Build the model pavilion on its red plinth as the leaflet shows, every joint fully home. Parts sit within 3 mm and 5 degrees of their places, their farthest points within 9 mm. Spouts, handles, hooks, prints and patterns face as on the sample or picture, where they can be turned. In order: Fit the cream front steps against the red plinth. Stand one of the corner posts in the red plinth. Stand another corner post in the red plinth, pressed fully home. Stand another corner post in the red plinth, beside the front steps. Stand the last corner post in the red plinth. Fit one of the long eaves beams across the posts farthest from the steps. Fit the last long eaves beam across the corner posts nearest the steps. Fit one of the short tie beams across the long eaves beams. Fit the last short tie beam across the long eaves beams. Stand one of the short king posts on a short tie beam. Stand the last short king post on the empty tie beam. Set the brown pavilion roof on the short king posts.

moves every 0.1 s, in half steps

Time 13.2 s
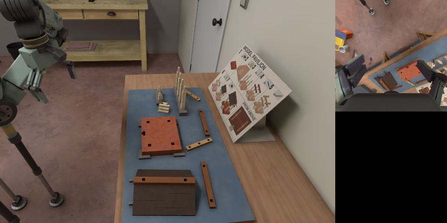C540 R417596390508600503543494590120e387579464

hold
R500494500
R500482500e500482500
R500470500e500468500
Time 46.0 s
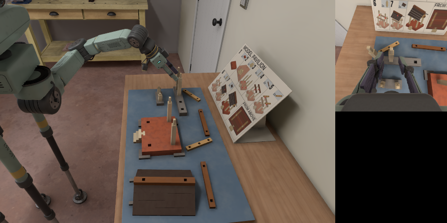C540 R511627470563577511518500402038e397614500

R527536505500502500500
R535544505
R532540506
R523528504
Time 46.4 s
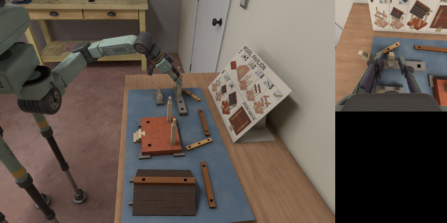C540 R518635471563577510517500401038e401618499

R516520503501500498462
R509508502
R503504500500500500500
hold
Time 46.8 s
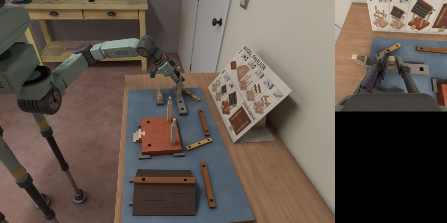C540 R520638471564576511517500401022e402619499

hold
hold
hold
hold
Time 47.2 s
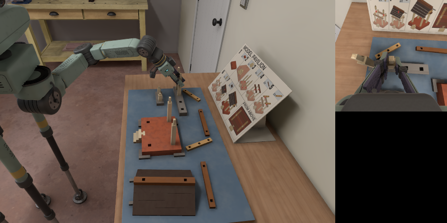C540 R520638471564576511517500401015e402619499

R500488500
R498472499
R495446488
R489426473
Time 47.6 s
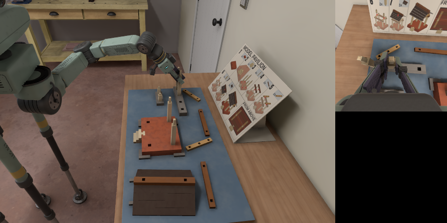C540 R519632470564576511517500401015e403616499

R478424448500502500500
R469436428e512460492
R461460413500502500500
R455482408
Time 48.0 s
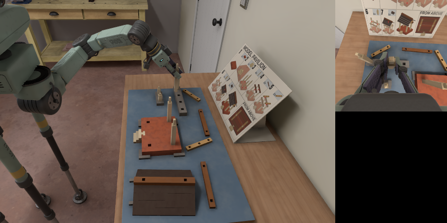C540 R513619456564576510516500401015e405607497

R452496405499502502500
R452500408
R452502405499504502500
R452502405
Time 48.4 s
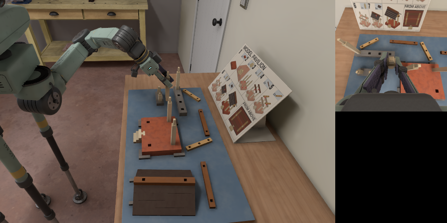C540 R503618436564576509514500401015e407601495

R453504403e537470481
R459504406500502500500
R463510401
R467516399499502502500
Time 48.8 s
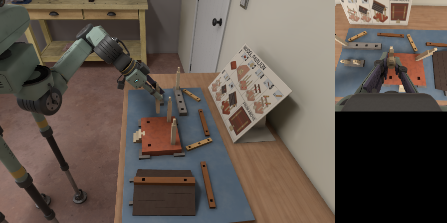C540 R493619416564576509513500401015e416593490

R472522399499504502500
R478526398e574466445
R484528403e594494437
R492526413500502500500e589502436
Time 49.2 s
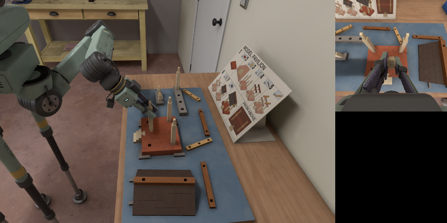C540 R488625394564576508512500401015e433586478

R497522438
R500516469
R499510489
hold
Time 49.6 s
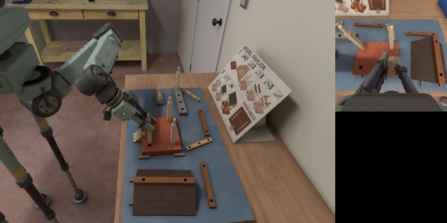C540 R487628385564576507511500401015e441586471

R500502500
R502504501
hold
R500502500
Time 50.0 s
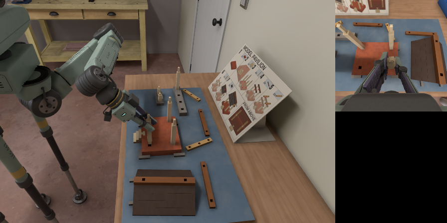C540 R488629385564576507511500401015e441586471

hold
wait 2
R500508500499502502500
R500514500497502503500
R499514502
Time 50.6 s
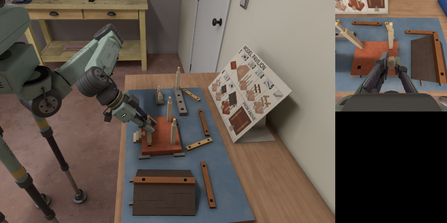C540 R488631385563577506510499400015e441587472

R500514500
R500522500
R500530500
R500540500500500503500
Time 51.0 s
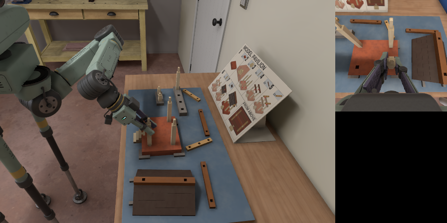C540 R487634385564577506510499401015e441588472

R503546500499500507500
R503540500
R502536501
R502538501
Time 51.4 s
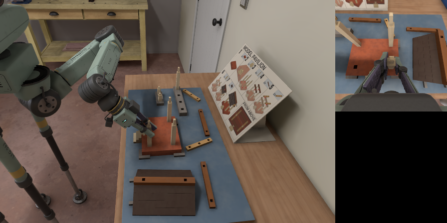C540 R488636385564577506510499401015e442589472

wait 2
R502520501499500504500
R500504500499500502512
R500500500500502500500
hold
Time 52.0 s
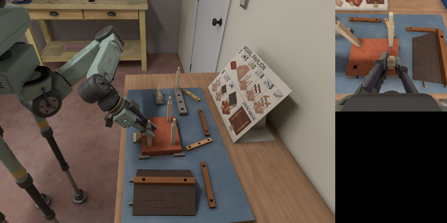C540 R488636385564577506510499400019e441589472

hold
R500498500
hold
hold
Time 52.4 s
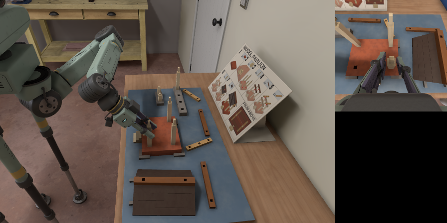C540 R488636385564577505509499400027e441589472

hold
hold
R500490500
R500474500
R500448503e493488499
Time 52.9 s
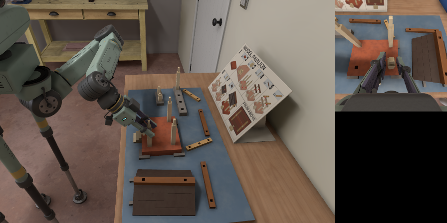C540 R488633385564577505509499400027e441588472

R502426507e489484501
R505418525e474488515
R510422550499500502511e462500531
R517444577e449520549
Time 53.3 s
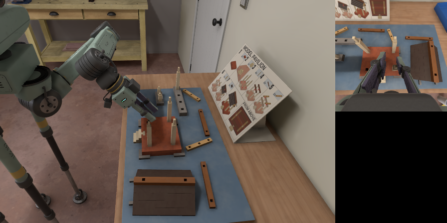C540 R489617391564577505509499400027e435586476

R521468593502500501500e445538556
R523488600502502501500
R522498602
R522500604
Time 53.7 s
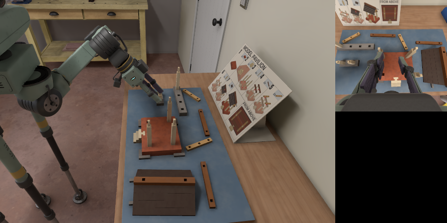C540 R494612412563578504508499400038e423596488

R522500602502500501500
R522502602
R524506603502502501500
R522510602
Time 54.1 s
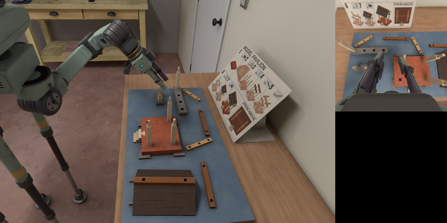C540 R498613433562578504507499400038e411606495

R522516602500500503500
R522522604500500503500e462550518
R521528600
R522532599502502501500
